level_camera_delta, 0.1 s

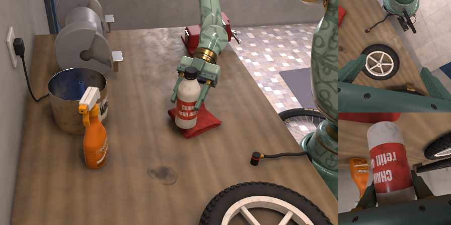R 76 594 754, -36 50 -79, 91 0 -42, 58. L 431 292 563, 0 100 0, 84 0 -54, 110. Camera 723, 3 64 76, 100 -5 0

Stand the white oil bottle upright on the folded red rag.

R526502544500497499494 L500500500500500500500
